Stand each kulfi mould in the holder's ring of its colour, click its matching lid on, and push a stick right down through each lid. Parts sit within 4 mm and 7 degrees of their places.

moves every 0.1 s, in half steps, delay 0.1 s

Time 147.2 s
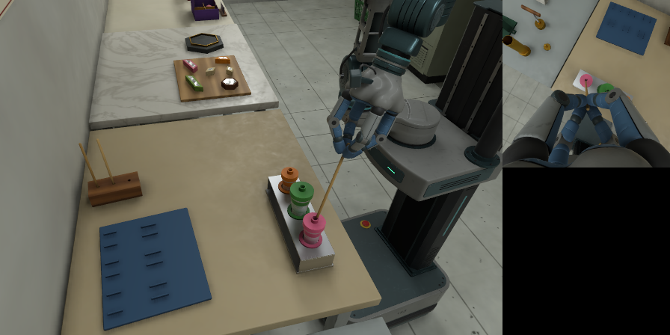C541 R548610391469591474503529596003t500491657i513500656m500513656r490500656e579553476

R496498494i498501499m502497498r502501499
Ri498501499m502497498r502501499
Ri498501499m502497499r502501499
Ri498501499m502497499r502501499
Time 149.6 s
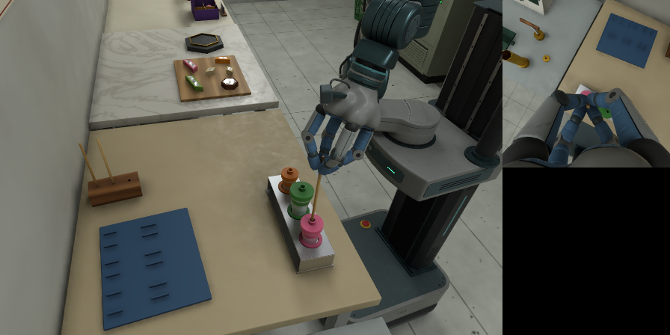C541 R535611380469591474503529596003t500490657i514500657m500513656r490500656e576555464

R500512500t501511494i484502491m502485492r515502492
R500526500t501518489i474502483m502475484r525502483
R502542502t501520487i470502479m502472481r528502480e502510506
R504560502t501520486i470502479m502473481r527502480
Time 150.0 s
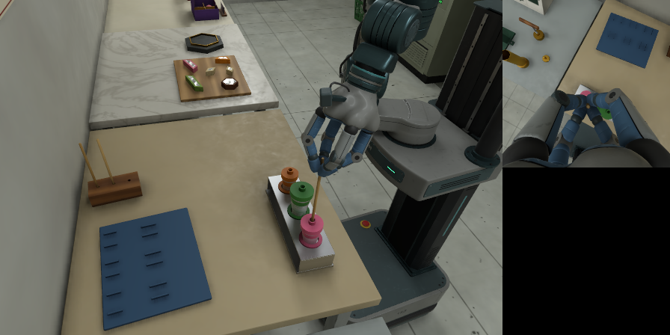C541 R535613380469591473503529596000t500491656i512500656m500510655r493500655e576555464

R502570504i471502479m502474482r527502481
R502572504t501520487i470502479m502474482r526502481
R502568502t501520487i470502479m503474482r526502481
R502562504t500519487i470502478m503474482r526502481
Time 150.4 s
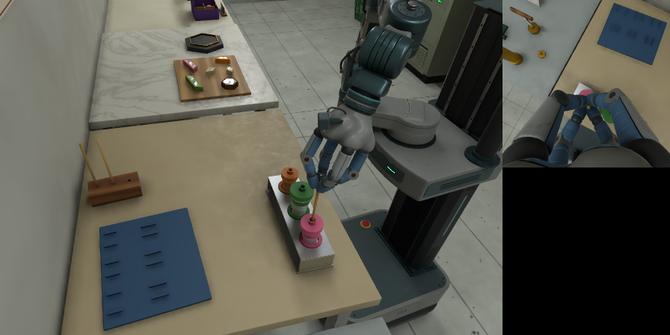C541 R536625381468591474503529596000t500492656i512500656m500510655r493500655e577556465

R502556502i470502478m503475482r526502481
R502550502i470502478m503475482r526502481
R500546502i470502479m503475483r526502482
R500544502i470501478m503475483r525502481
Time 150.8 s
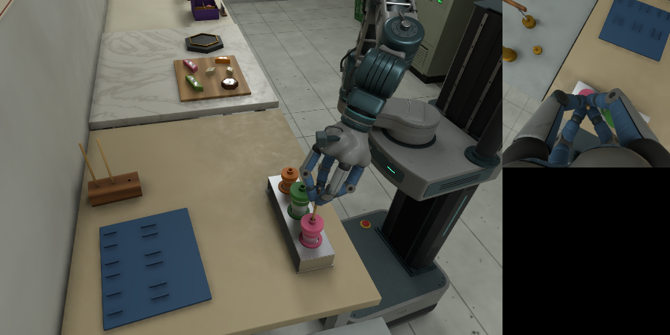C541 R536634381468591473503529596000t500492656i512500656m500510655r493500655e577557465

R500542502i470501478m503475483r525502482
R500540504t500520487i470501478m504475483r525502482
R500528502i470501478m504475483r525502482
Rt500519488i470500479m500473481r526500481
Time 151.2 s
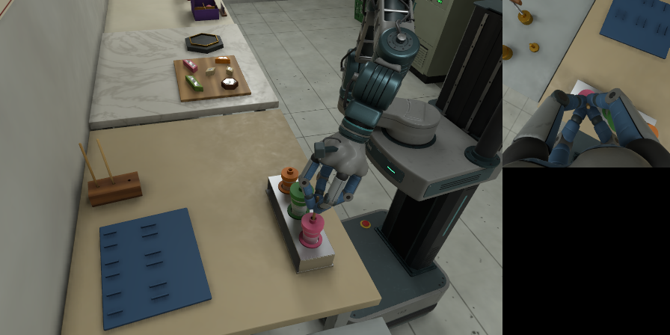C541 R536640382468591473503529596000t500491656i513500656m500509654r494500654e576558464

hold
Rm500475483r526500481
Ri469500478
R498512500
R498508500t500515491i476500485m500481488r520500487
R498506500t500505497i491500495m500493496r507500496
R498504500t500499500i501500500m500501500r499500500
